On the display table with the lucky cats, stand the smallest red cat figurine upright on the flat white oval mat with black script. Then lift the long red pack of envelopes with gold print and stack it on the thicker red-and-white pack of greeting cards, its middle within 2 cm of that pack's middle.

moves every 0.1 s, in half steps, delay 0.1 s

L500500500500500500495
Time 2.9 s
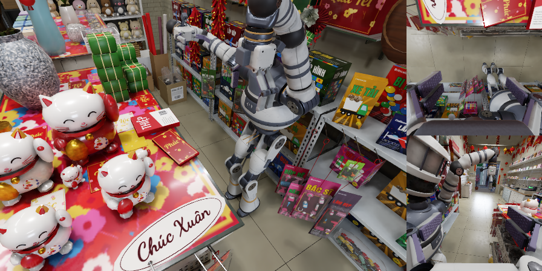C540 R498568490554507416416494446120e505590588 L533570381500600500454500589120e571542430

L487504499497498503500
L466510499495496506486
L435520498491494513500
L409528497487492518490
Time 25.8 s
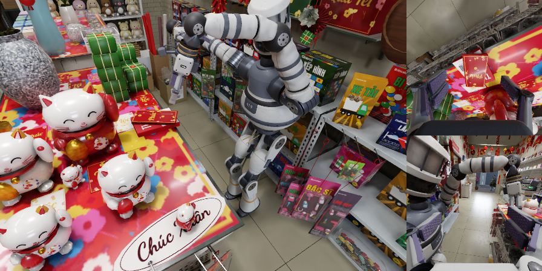C540 R498568490554507416416494446120e504590588 L478589419466594500499500400105e562547435

hold
hold
hold
hold
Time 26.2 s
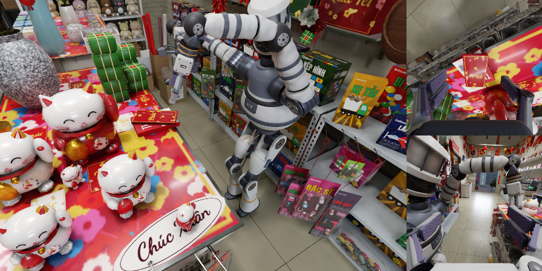C540 R498568490554507416416494446120e504590588 L478589419466594500499500400105e562547435

done
